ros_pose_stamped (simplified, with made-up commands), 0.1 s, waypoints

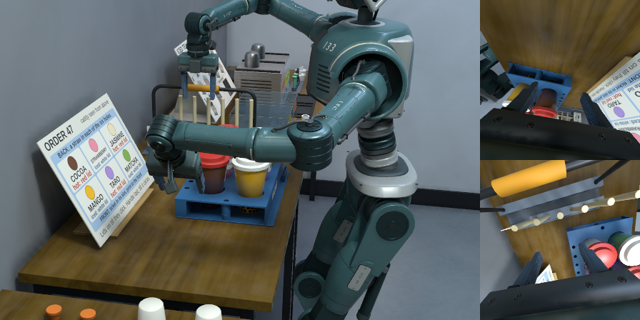R 466 -187 221, 0 0 -100, -99 16 0, 71. L 471 301 147, -11 -56 -82, 98 -18 -1, 83. Base. Camera 325 1662 769, 1 -93 -38, -100 -1 1
right_pose: {position: {x: 0.4664, y: -0.1871, z: 0.2214}, orientation: {x: 0.646, y: -0.763, z: -0.002, w: 0.000}}
right_gripper: {position: 0.0709}
left_pose: {position: {x: 0.4709, y: 0.3008, z: 0.1468}, orientation: {x: 0.731, y: 0.613, z: -0.232, w: 0.190}}
left_gripper: {position: 0.0826}
base: {forward: 0.0000, left: 0.0000, turn_left: 0.000}

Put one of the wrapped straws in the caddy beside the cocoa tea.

right_pose: {position: {x: 0.5006, y: -0.2253, z: 0.2344}, orientation: {x: 0.649, y: -0.761, z: -0.002, w: 0.000}}
right_gripper: {position: 0.0679}
left_pose: {position: {x: 0.4709, y: 0.3010, z: 0.1466}, orientation: {x: 0.731, y: 0.615, z: -0.230, w: 0.186}}
base: {forward: -0.0004, left: -0.0001, turn_left: 0.000}
